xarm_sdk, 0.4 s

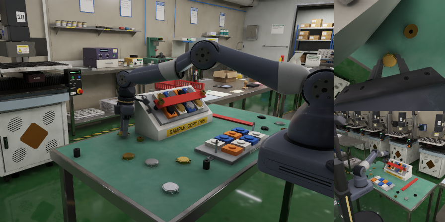R 706 248 26, 4 8 -100, -90 44 0, 40. Base. Camera -129 871 404, 66 -70 -27, -72 -69 3
arm.set_servo_cartesian([705.8, 248.5, 26.0, 180.0, 4.9, -116.2])
arm.set_gripper_position(307)
base.move(0.0, 0.0, 0.0)

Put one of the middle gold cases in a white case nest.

arm.set_servo_cartesian([668.0, 240.4, 83.5, 179.8, 5.0, -92.0])
arm.set_gripper_position(226)
base.move(0.1, -0.1, 0.0)
